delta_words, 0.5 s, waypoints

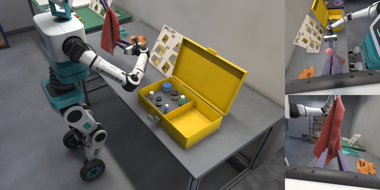R -165 791 1490, -67 9 74, 74 0 67, 37. L -244 571 1555, 40 82 -41, -72 0 -69, 7. Base. Camera 994, -1 65 76, 100 1 0

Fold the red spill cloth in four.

R right 1 tipaway 0 close 37 L right 0 tipaway 0 close 1 B500500500
